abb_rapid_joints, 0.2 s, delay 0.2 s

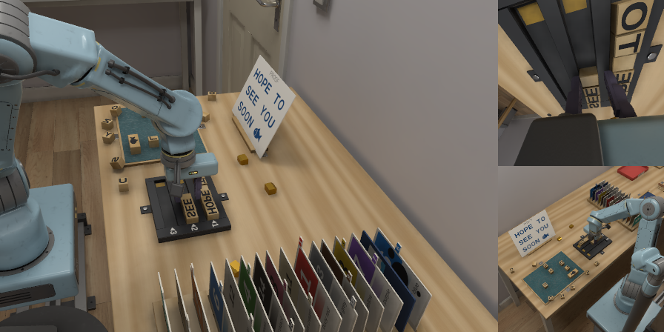R joints 67 28 69 127 -52 57 -80, 419 -85 22, 0 -1 -100, 100 0 0, 31. Torso joints 373. Camera 303 -829 632, 27 77 -58, 95 -30 5
MoveAbsJ [67.3,28.4,69.2,126.8,-52.3,57.2,-79.6], vmax, fine, tool0;
g_MoveTo 31.5;
Set_torso [372.6];

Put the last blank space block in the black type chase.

MoveAbsJ [69.1,27.1,71.4,126.5,-50.7,58.5,-81.8], vmax, fine, tool0;
g_MoveTo 29.4;
